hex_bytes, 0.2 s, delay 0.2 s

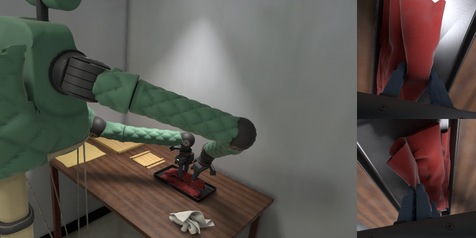R 167 879 1451, -28 93 25, -67 0 -75, 3. L 107 893 1506, 0 100 0, 66 0 75, 36. Base. Camera 957, 3 35 94, 100 -9 0

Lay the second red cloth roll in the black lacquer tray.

820794857800800800F8280187B85C800800800B00800800800
